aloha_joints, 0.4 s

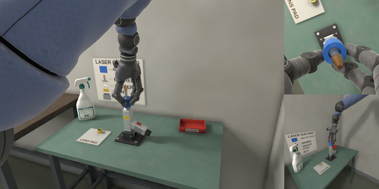R joints -17 132 6 122 -44 20 -163, 634 -474 196, 17 9 -98, 59 -81 3, 20, tips 0 -22 175, 15 30 180, -15 11 174. Torso joints 438. Base. Camera -152 -473 525, 93 -7 -36, -10 -99 -6
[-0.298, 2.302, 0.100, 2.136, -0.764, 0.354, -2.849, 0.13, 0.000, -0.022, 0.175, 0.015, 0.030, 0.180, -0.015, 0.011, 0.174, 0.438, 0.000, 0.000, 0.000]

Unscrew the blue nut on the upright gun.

[-0.343, 2.363, 0.124, 2.116, -0.793, 0.392, -2.827, 0.03, 0.000, -0.013, 0.172, 0.015, 0.012, 0.174, -0.015, 0.014, 0.175, 0.438, 0.000, 0.000, 0.000]
